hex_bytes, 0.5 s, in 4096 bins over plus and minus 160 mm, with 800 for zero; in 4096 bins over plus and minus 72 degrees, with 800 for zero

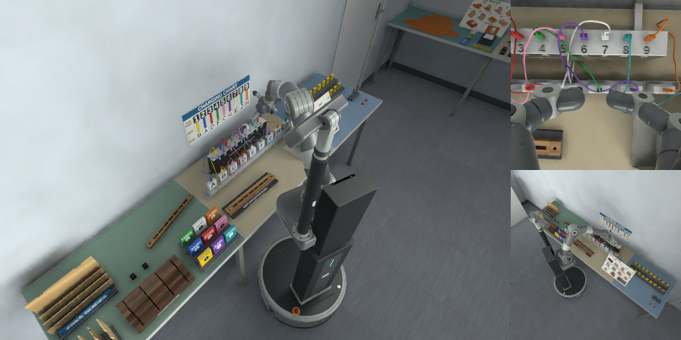R 15 1142 1380, -31 91 28, 69 1 73, 22, tips 0 -24 158, 30 124 157, 0 21 160, -30 124 157. Base. Camera 1442, 0 76 65, 100 0 0

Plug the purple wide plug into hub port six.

91E8EACDE8176BB7E0E818008208008008008008007E17F9800800800800800800
